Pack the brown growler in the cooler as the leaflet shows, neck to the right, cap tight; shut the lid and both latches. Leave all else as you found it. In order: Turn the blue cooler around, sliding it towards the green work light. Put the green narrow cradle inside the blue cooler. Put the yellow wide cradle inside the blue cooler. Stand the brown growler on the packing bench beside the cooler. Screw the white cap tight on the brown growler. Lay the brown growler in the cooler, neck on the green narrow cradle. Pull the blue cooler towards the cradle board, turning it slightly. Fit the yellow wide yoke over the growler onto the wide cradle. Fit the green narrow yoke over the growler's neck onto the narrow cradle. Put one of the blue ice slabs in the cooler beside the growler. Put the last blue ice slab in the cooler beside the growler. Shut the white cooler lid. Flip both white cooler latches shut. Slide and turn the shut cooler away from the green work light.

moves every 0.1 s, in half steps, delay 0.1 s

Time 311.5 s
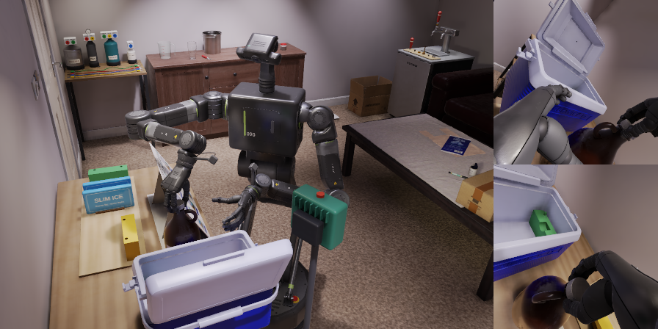C530 R445702535500600500446500416028t517525624i524566625m506570626r490543556l478542551e400659610 L476713543406511469469500595096t515524616i521382617m504382618r488381614l472386595e588731587

R518476494498470500500
R518460494499468498500t502529489m499484493
R518460494498468500500e494488509
R516466492498468500500e497490505
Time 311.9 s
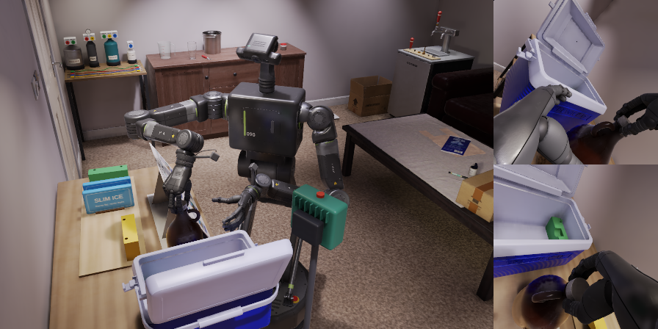C530 R448700533500600500468500405028t517525624i524566625m505571626r490543556l478542551e398659611 L476713543406511469469500595096t515524616i521382617m504382618r488381614l472386595e588731587

R516480494500470500500e494496507
R514482493498472500500e497498505
R513482497498478500500e497498505 L503496503
R511484499498486500500e497498503
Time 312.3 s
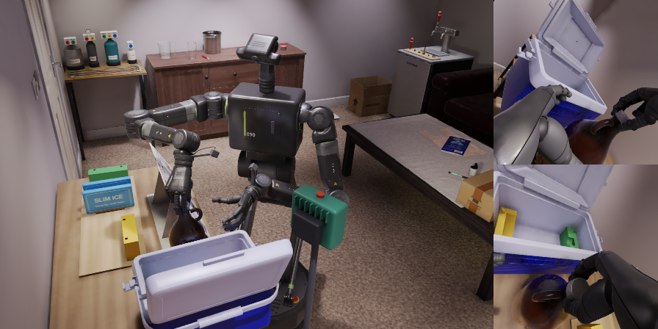C530 R450701532500600501485501401028t517525624i524566625m505571626r490543556l478542551e398660613 L476713543406511469469500595096t515524616i521382617m504382618r488381614l472386595e588731586

R508490500e498500501
R506494501498498500500e500502500
R504494501e497500503
R503498503e500502500
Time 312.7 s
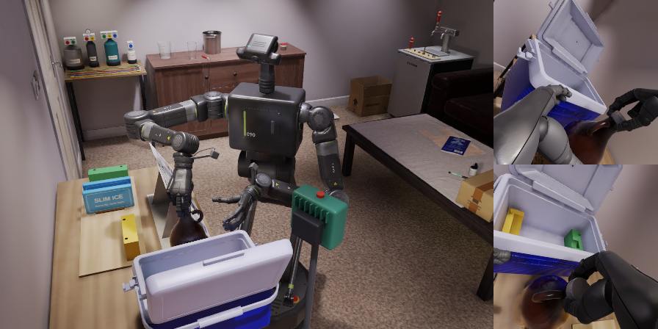C530 R451703532500600500488500401027t518526624i524566625m505570626r490543556l478542551e397661613 L476713543406510469469500595096t515524616i521382617m504382618r488381614l472386595e588731586

R501500502e500502500
R499502504e500502500
Rt500530488i498486495m500483493e500502500
Re500502500
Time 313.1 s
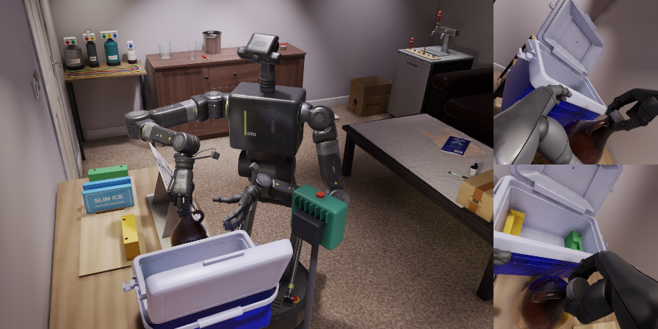C530 R451703532500600499488499401026t518526624i524566625m505570626r490543556l478542551e398662613 L476713544406510469469500595096t515524616i521382617m504382618r488381614l472386595e588731586

Re500500500
Re500500500
Re500500500
Re500500502
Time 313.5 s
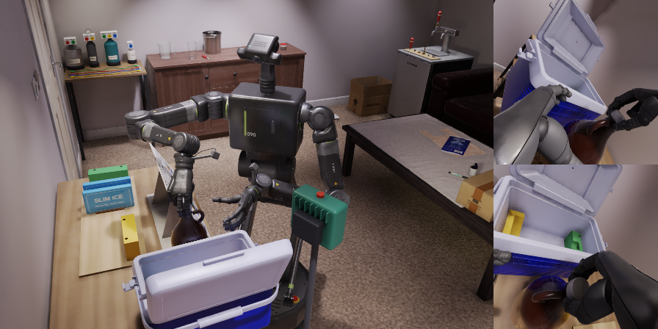C530 R451703532500600499488499401026t518526624i524565625m506570626r490543556l478542551e398662613 L476713544406510469469500595096t515524616i521382617m504382618r488381614l472386595e588731586

Re500500502
Re500500500
Re500500500 Lt500497502i501503503m501502502r500509503l499500500
Lt501493504i502508506m501505504r500543502l501521510
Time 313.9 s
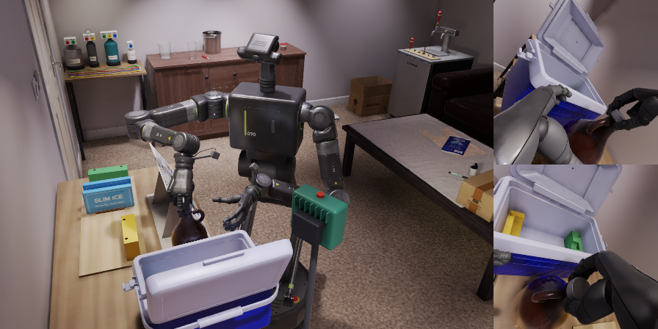C530 R451703532501600499488499401026t518526624i524565625m506570626r490543556l478542551e398661613 L476713544406510469469500595096t515523617i521383618m504383619r488387616l472387596e588731586

Lt502490506i503511507m502509506r501572477l504555506
Lt501490505m502510505r502563456l507571478
Lt500494503r502534456l505551456
Lt499497501i500502501r501507474l503519460
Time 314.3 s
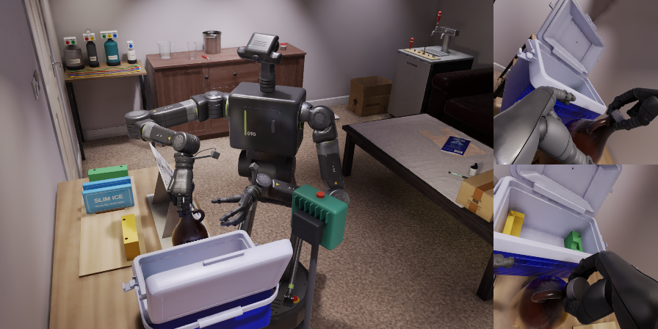C530 R451703532501600499488499401026t518527624i524565625m506570626r490543556l478542551e398661613 L476713544406510469469500595096t516513623i524393624m506393625r490459574l479461571e588731586

Lr501502489l500502483
Ll501500498
R500482502500500500500 Lr500500498l500500498
Lr500500498
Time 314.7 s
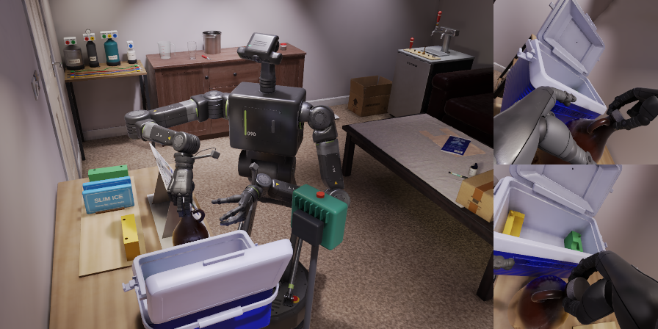C530 R451703532501600499488499401026t518527624i524565625m506570626r490543556l478542551e398661613 L476713544406510469469500595096t515512623i524394624m506393625r490460567l479461562e588731586

Ll500500498
Ll500500499
R503484505
hold
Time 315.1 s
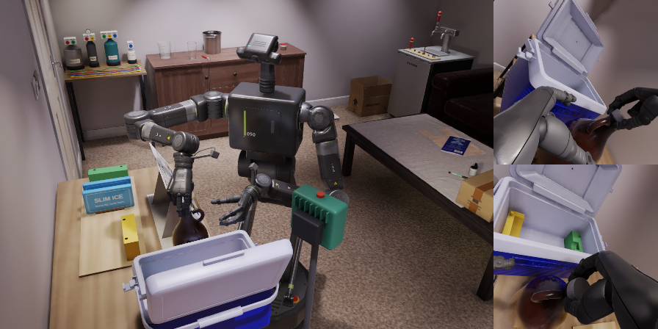C530 R451703532501600499488499401026t518527624i524565625m506570626r490543556l478542551e398661613 L476713543406511469469500595096t515512623i524394624m506393625r490460566l478461560e588731586

hold
R501480502
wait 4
R503480503
hold
hold
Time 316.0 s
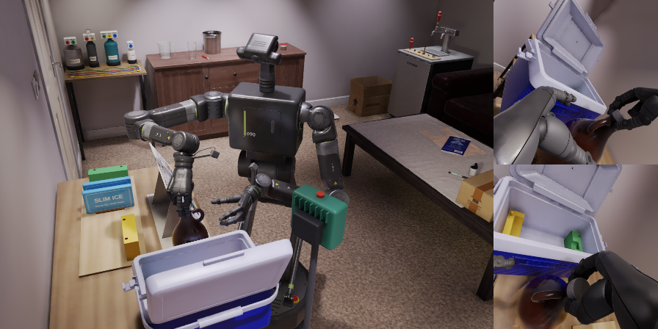C530 R451703532501600499488499401026t518527624i524565625m506570626r490543556l478542551e397661613 L476713543406511469469500595096t515512623i524394624m506393625r490460566l478461560e588731587

hold
R503496503500500500500t500518495i498492498m500489496 L502498500t500493501i500504501m500506500
Rt500503500i500499500m500498500 L500498500500498500500t500488501i500510501m500511500
Rt500499500i500501500m500501500 L498498500t500485501i500512500m500513500
Rt500499500i500501500m500502500 L494498499500498500500m500513501
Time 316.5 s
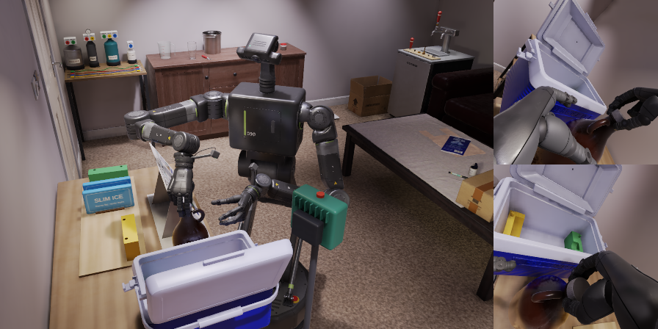C530 R452702532501600499488499401029t518524625i525566625m506571627r490543556l478542551e398661613 L476713543406511468468500595088t515505624i523403626m506402625r490460566l478461560e587731587

Rt499500499i500501499m500502499 L493498496500498500500i500509499m500513500
Rt498501499i500501499m500502499 L492496498500496500500i500512500m500512500
Rt496497499i499505499m500506499r500498502l500499502 L492498498t500499498i500514500m500512500
Rt495493499i499513500m500511500r500497504l500499503 L492498498500498500500t500493499i500512500m500507500
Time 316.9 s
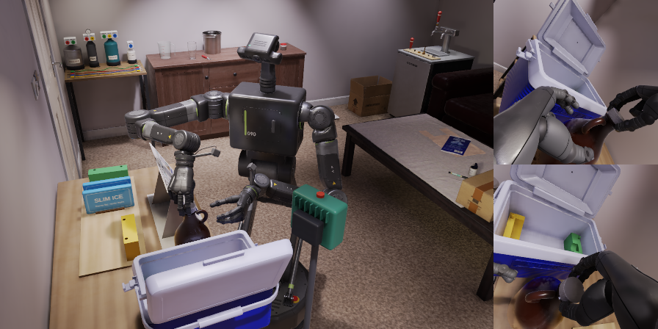C530 R451701532501600498488498401039t519518625i525570625m506574626r490543556l478542551e398661613 L475713543406511466466500594064t515496625i523416625m506417625r490460566l478461560e584731587

R500508502504500501500t496491500i499513501m501508500r500498507l501497504 L495498497500498500500t500488500i500505500m500505500
R502504500t498493500i499507501l501499505 L497498497500496500500t500488500i500503500m500504500
R504482499504500501500t500498500r500500504 L497498497t500497500i500502500
R506460500502498500500t500501500r500500502l500500503 L494498499500498500500t500489498i500508499m500508498r500499498l501500498
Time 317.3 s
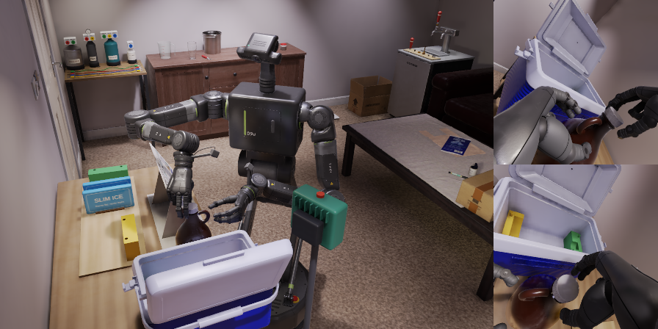C530 R451701531500600500488500401057t515510624i524583626m506583626r490540563l479539557e398660612 L473713542407511464464500593043t515484624i523425625m506425625r490460566l478461560e582732587

R506458500500486500500r500500502 L494496499500498500500t500497500i500501500m500501500r500499500l501500500
R504468501500472500500r500500502l500500502 L494496499500496502500t500493500i500502500m500502500l500500499
R500482500500458500500 L497496497t500502501i500496501m500496501r500500501l500500501
R500490502500448500500 L496498499500498500500
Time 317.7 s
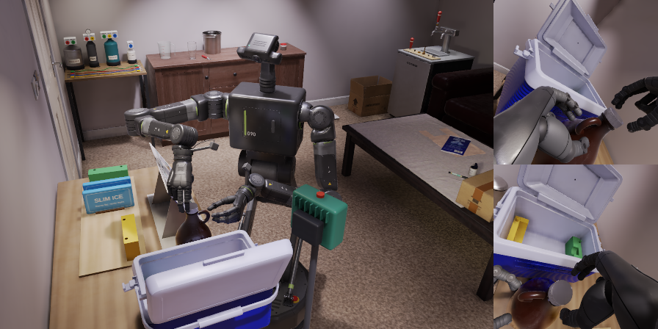C530 R451694531500600500501500400056t515511624i524583626m507583626r490540565l478539559e397658613 L472713541408510463463500593035t515478624i523428625m506428625r490459566l479461559e580732588

R500496502500444500500 Li500498500
R501496502500442500500
R501496502500442500500e497502505
R501496502500440500500
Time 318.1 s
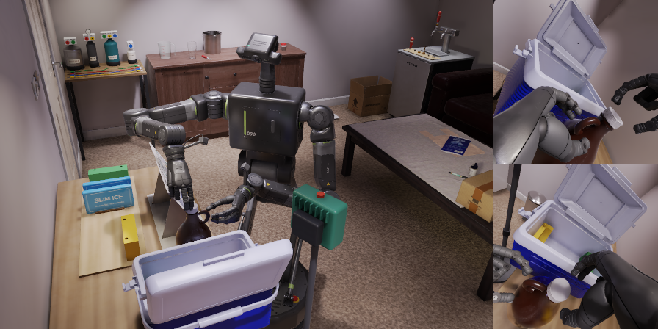C530 R451694531500600500544500410056t515511624i524582626m507583626r490540566l478539559e396660615 L471713541408511462462500593040t515480624i523426625m506426625r490459566l479461560e579732588

R502494500500440500500
R504496501500442500500
R504498501500442502500
R501498502498442501500
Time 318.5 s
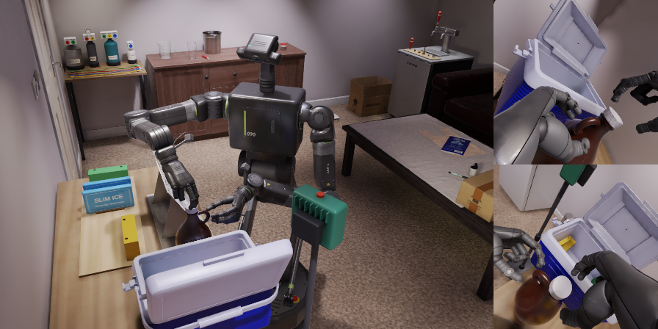C530 R451693531500600500577500436056t515511624i524582626m507583626r490540566l478539559e398662612 L471713541408511462462500593040t515480624i523426625m506425625r490459566l479461560e579733587

R501498502500442500500
R501500502500440500500
R504498501500440500500
R504498501500444500500e533496459
